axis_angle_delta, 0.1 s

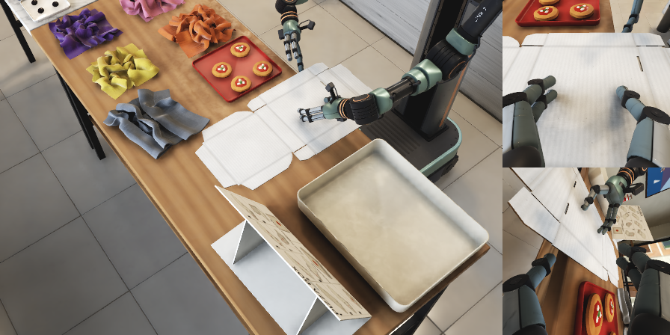R 491 -164 840, 45 83 -33, 45 10 89, 92, tips 0 -55 146, 12 54 147, -12 54 147. L 560 13 821, 6 -78 -63, -100 -2 -8, 90, tips 0 55 146, 12 -52 147, -12 -52 147. Base. Camera 1364 824 2133, -32 -47 -82, -81 59 -3

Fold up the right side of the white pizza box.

right position: 0.4 0.1 -0.2; rotation: 0.12 0.99 -0.01 0.2; gripper: 9.3; thumb: 0.0 0.0 0.0; index: 0.0 0.0 0.0; middle: 0.0 0.0 0.0
left position: -0.2 0.0 -1.7; rotation: 0.81 -0.56 0.18 1.4; gripper: 8.9; thumb: 0.0 -0.3 0.0; index: 0.0 0.0 0.0; middle: 0.0 -0.2 0.0
base: 0.0 0.0 0.0
